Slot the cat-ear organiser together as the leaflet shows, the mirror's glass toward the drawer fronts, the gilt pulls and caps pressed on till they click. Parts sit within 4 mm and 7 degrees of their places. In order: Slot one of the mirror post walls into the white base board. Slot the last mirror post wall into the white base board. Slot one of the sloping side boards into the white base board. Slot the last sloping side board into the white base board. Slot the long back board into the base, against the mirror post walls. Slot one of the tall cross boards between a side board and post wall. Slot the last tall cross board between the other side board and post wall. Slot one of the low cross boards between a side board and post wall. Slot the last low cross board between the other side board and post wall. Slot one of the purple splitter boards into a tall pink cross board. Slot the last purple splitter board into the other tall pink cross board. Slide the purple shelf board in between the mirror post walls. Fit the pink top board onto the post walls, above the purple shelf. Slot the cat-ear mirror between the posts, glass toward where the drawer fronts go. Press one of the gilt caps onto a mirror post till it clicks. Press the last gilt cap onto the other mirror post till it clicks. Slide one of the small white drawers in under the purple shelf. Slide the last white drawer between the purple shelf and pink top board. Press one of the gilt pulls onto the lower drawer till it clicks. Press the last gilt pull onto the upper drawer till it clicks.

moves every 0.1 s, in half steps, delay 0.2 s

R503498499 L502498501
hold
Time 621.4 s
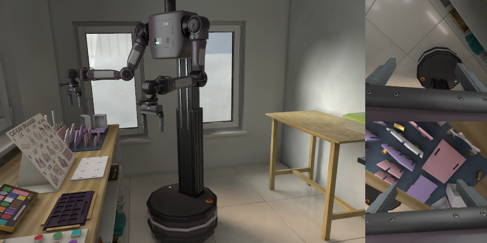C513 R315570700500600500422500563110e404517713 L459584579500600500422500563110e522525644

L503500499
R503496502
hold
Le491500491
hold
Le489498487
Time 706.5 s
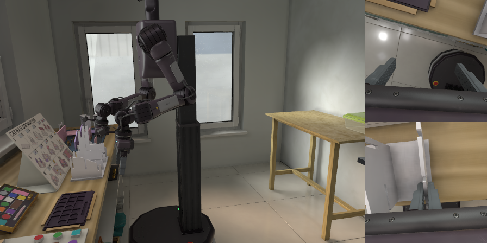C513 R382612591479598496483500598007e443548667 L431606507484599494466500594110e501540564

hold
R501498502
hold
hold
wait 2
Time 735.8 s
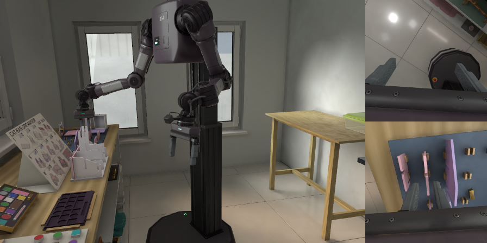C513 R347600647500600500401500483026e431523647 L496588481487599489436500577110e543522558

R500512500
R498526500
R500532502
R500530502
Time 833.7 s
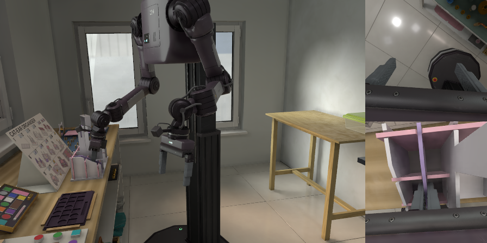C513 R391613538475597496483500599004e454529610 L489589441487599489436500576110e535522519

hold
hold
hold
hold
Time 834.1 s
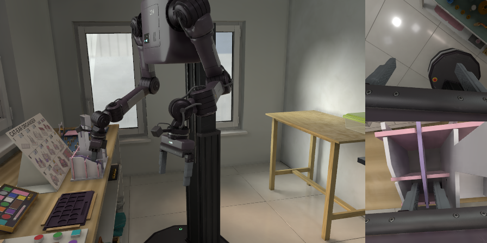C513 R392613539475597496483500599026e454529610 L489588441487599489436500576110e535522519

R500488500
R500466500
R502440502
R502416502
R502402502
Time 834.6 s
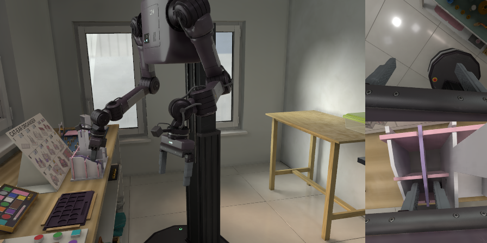C513 R391608538475597496483500599026e455528613 L489589441487599489436500576110e535522519

R502396502
R500396500
R500400500
R500414500
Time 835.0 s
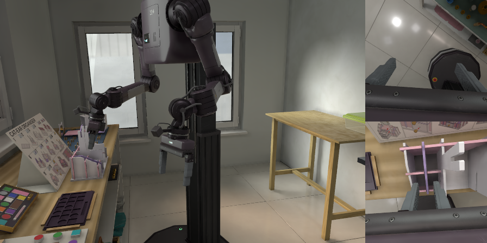C513 R392587539474597495483500599026e453527618 L490588441487599489436500576110e535522519

R500434502
R502458502
R502482502
hold
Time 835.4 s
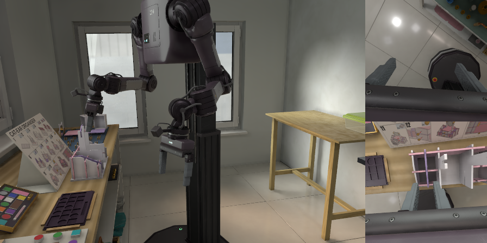C513 R392570538475597495483500599026e449526619 L489589441487599489436500576110e535522519

hold
hold
hold
B500493497
B499482491
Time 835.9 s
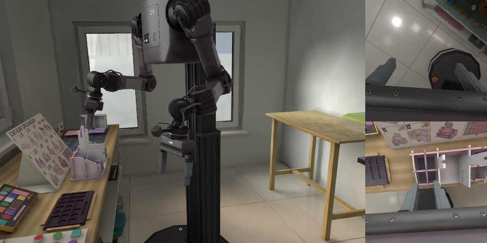C513 R392569539475597496483500599026e449526619 L489588441487599489436500576110e535522519

R498498506 B497469484
B496458479
B496450476
B495445473
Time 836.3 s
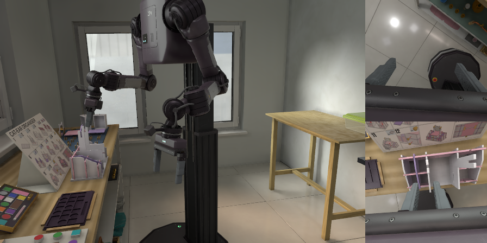C513 R386568553474597497487499599026e448526632 L480589452486599490439500579110e529522529

R502500500 B495445472
B495447473
B496452476
B497460480
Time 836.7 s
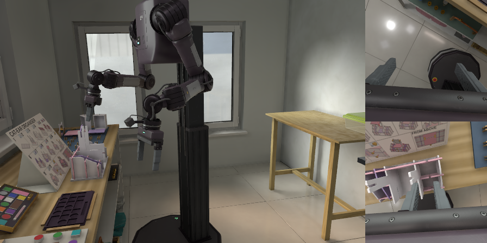C513 R376569586474597499495500600026e444526658 L461588477486599490446500584110e517522548

B498471486
B498483492
hold
hold
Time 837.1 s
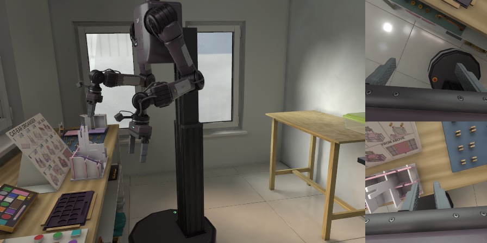C513 R372569604474597500500500600026e443526672 L452588492486599491450501586110e511522559

hold
hold
hold
hold
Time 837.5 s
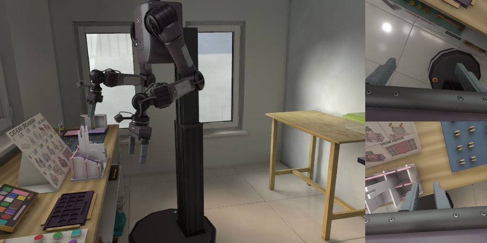C513 R373569602474597500500500600026e443526672 L452589490485599492450500586110e511522559

hold
hold
hold
R492508517500510500500
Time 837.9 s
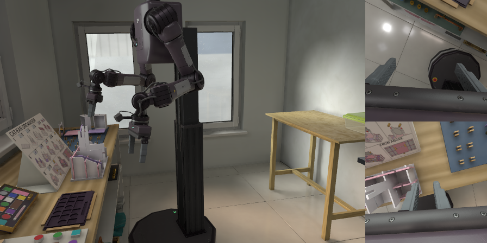C513 R372569603474597500500500600026e443526672 L452588491485599491450500586110e511522559

R478518539500520500500
R467526558500532500500
R458532571500540500500
R453536578500544500500
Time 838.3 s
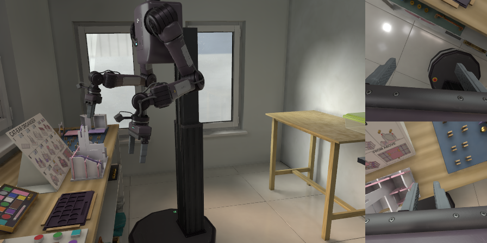C513 R368572611475597504514500599026e445526672 L452589491485599491450500586110e511522559

R449536580500546502500
R449536580500546502500
R449536580500546502500
R451538582500546500500
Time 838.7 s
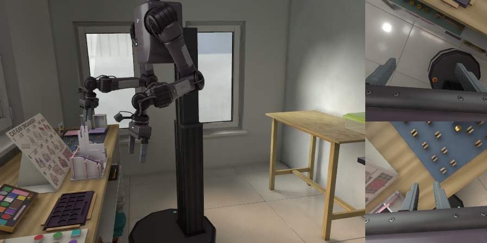C513 R357581628477597512547500588026e446528667 L452588491485599491450500586110e511522559

R451538582500546500500
R451536580502546500500
R449536580502546502500
R451536580500546502500
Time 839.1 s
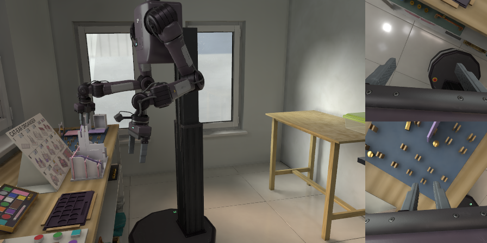C513 R346589646484597519575500566026e440530660 L452588491485599491450500586110e511522559

R453536578500546502500
R453534578500544502500
R456532572500542500500
R468524554502532500500
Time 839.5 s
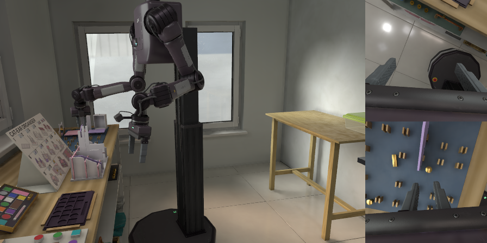C513 R334598663491597524593500537026e427529654 L452588491485599491450500586110e511522559

R478514537502520502500
R487506524500512502500
R493502513500508502500
R499500506
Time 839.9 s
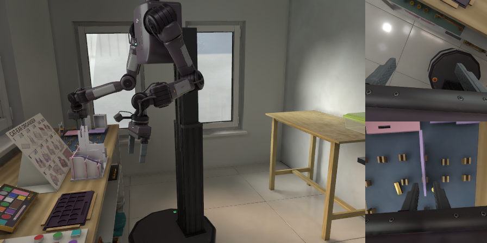C513 R329602672495597525598500519026e417527652 L452588491485599491450500586110e511522559

hold
R502498500500500500500
hold
R500500500
R500512500
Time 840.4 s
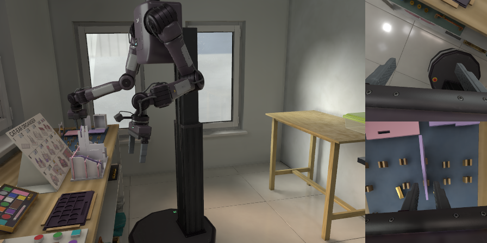C513 R328603673495597526599500517026e416526652 L452588491485599491450500586110e511522559

R500524500
R502530500
R502532500
R502530500
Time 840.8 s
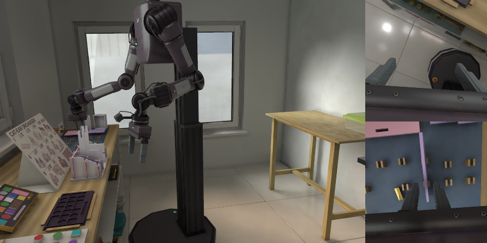C513 R328607673496597526599500517026e414526651 L452588491485599491450500586110e511522559

R502524500
R502514502
hold
R502498500
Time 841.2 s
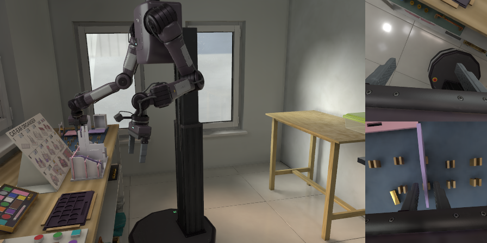C513 R328613673496597526599500517026e412525650 L452588491485599491450500586110e511522559

R502498500500500500474
hold
hold
hold
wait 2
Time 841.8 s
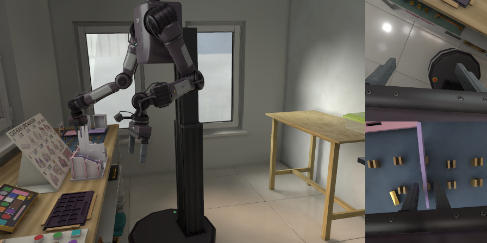C513 R328613673496597526599500517019e412525650 L452588491485599491450500586110e511522559

hold
hold
R504494500
R504480500
R502464500
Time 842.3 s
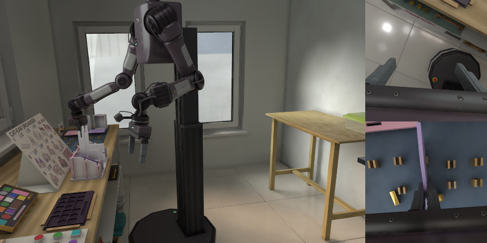C513 R328613673496597526599500517004e412525650 L452588491485599491450500586110e511522559

R502454500
R502454500
R502470500
hold
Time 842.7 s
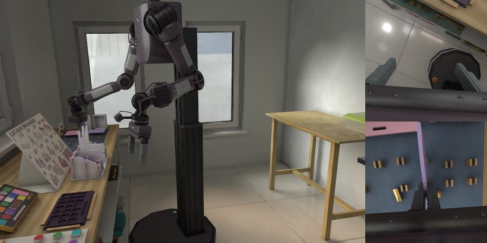C513 R328605673495597525598500517004e415526652 L452588491485599491450500586110e511522559

hold
hold
hold
R502476500
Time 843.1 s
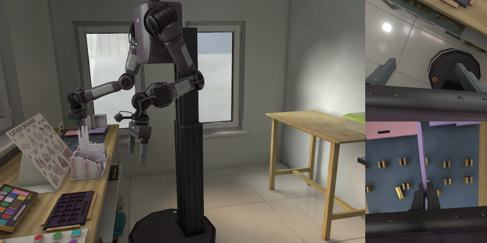C513 R328603673496597526598500517004e416526652 L452588491485599491450500586110e511522559

R504452500
R505430495500498500500
R513422486500492500500
R525436459500480500500
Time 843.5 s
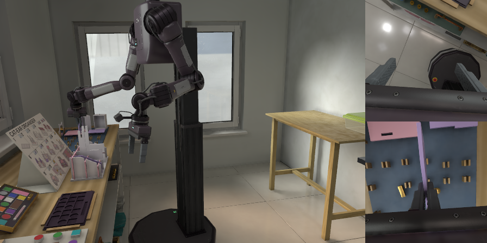C513 R328596673495597525598500518004e418527655 L452588491485599491450500586110e511522559

R542462433500466498500
R551482420500460498500
R554494413500458500500
R556500411500456500500
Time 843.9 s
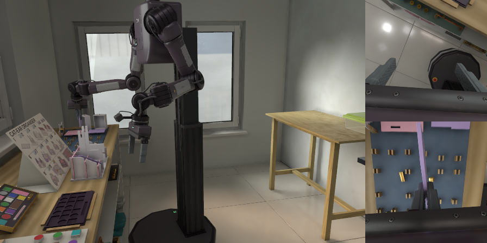C513 R335585662491597524593500536004e428529660 L452588491485599491450500586110e511522559

R554502413500456500500
R553502415500456500500
R552502413500456500500
R554500413500458500500
